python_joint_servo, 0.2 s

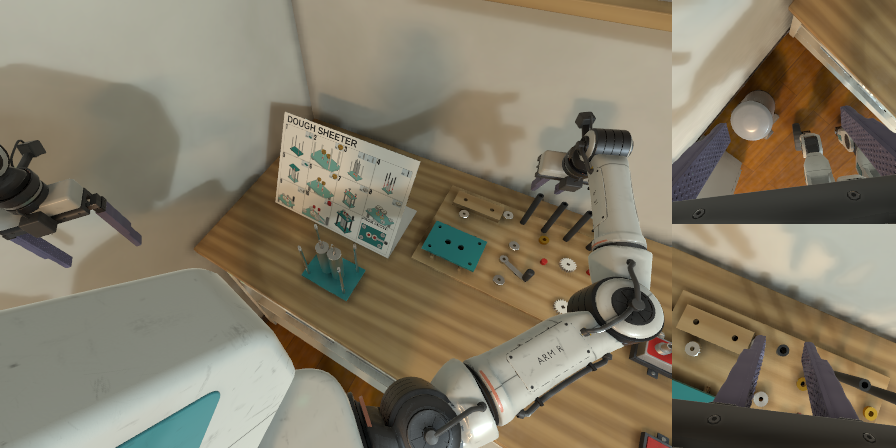R joints 110 86 -104 55 -94 72 4, 420 -779 180, 33 -23 -92, -57 -82 0, 42. L joints 131 31 -116 74 124 -98 37, 509 222 348, 0 0 -100, 0 -100 0, 128. Torso joints 395. Base. Camera 44 -180 890, 54 -8 -84, -30 -95 -10
right.servo_j([1.919, 1.506, -1.812, 0.967, -1.636, 1.258, 0.067])
right.gripper.move(0.042)
left.servo_j([2.292, 0.544, -2.021, 1.284, 2.157, -1.711, 0.642])
left.gripper.move(0.128)
torso.move(0.395)
base.move(0.000, 0.000, 0.000)

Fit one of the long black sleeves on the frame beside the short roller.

right.servo_j([1.893, 1.496, -1.823, 0.950, -1.620, 1.220, 0.072])
left.servo_j([2.291, 0.544, -2.021, 1.283, 2.157, -1.712, 0.642])
